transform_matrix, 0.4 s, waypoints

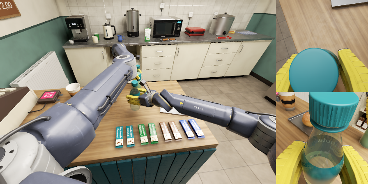R 534 348 132, 19 89 -42, 98 -21 0, 58. L 767 452 107, 20 -53 -82, -94 -35 0, 57. Camera 93 45 596, 66 40 -63, 52 -85 0
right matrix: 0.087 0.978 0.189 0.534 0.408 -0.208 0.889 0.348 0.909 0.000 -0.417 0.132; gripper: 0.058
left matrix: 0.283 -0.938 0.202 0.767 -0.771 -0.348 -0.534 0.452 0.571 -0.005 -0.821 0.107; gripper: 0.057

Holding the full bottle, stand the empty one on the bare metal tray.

right matrix: 0.200 0.882 0.426 0.655 0.369 -0.471 0.802 0.255 0.908 -0.003 -0.419 0.133; gripper: 0.057
left matrix: 0.281 -0.938 0.201 0.767 -0.771 -0.346 -0.535 0.451 0.572 -0.005 -0.820 0.106; gripper: 0.049
